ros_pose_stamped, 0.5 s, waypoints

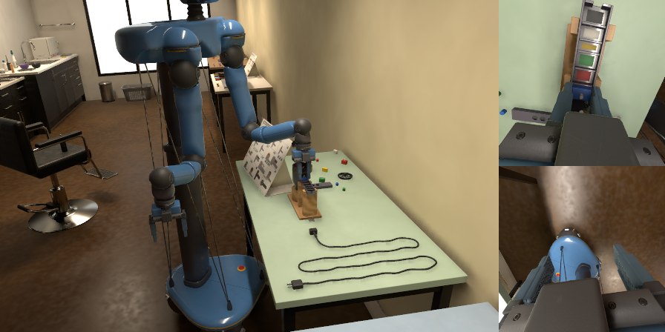R 135 -520 138, 0 0 -100, -82 -58 0, 94. L 474 43 157, 7 -12 -99, -87 -49 0, 29. Base. Camera 856 -1459 886, -36 84 -40, 93 37 -5
right_pose: {position: {x: 0.1347, y: -0.5201, z: 0.1385}, orientation: {x: -0.888, y: 0.460, z: 0.001, w: 0.001}}
right_gripper: {position: 0.0940}
left_pose: {position: {x: 0.4742, y: 0.0426, z: 0.1566}, orientation: {x: 0.861, y: -0.503, z: 0.061, w: 0.036}}
left_gripper: {position: 0.0290}
base: {forward: 0.0000, left: 0.0000, turn_left: 0.000}

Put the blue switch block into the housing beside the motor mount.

right_pose: {position: {x: 0.1349, y: -0.5197, z: 0.1386}, orientation: {x: -0.888, y: 0.460, z: 0.001, w: 0.000}}
left_pose: {position: {x: 0.4742, y: 0.0426, z: 0.1553}, orientation: {x: 0.862, y: -0.503, z: 0.061, w: 0.036}}
left_gripper: {position: 0.0440}
base: {forward: 0.0003, left: 0.0002, turn_left: -0.001}
